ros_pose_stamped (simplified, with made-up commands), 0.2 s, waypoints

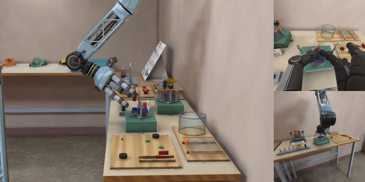R 495 -85 138, 77 -38 -51, -42 -91 5, 0, tips 0 -12 175, 30 94 176, 0 9 178, -30 95 176. Camera 5 -1648 484, 31 93 -20, 95 -31 0
pose: {position: {x: 0.4951, y: -0.0851, z: 0.1384}, orientation: {x: 0.851, y: -0.173, z: 0.480, w: 0.126}}
gripper: {position: 0.0000}
thumb: {thumb_x: 0.0000, thumb_y: -0.0117, thumb_z: 0.1750}
index: {index_x: 0.0303, index_y: 0.0945, index_z: 0.1761}
middle: {middle_x: 0.0000, middle_y: 0.0094, middle_z: 0.1775}
ring: {ring_x: -0.0303, ring_y: 0.0950, ring_z: 0.1759}

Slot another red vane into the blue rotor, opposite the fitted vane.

pose: {position: {x: 0.4954, y: -0.0807, z: 0.1174}, orientation: {x: 0.816, y: -0.219, z: 0.507, w: 0.172}}
gripper: {position: 0.0003}
thumb: {thumb_x: 0.0000, thumb_y: 0.0139, thumb_z: 0.1611}
index: {index_x: 0.0303, index_y: 0.0952, index_z: 0.1760}
middle: {middle_x: 0.0000, middle_y: -0.0290, middle_z: 0.1531}
ring: {ring_x: -0.0303, ring_y: 0.0953, ring_z: 0.1759}
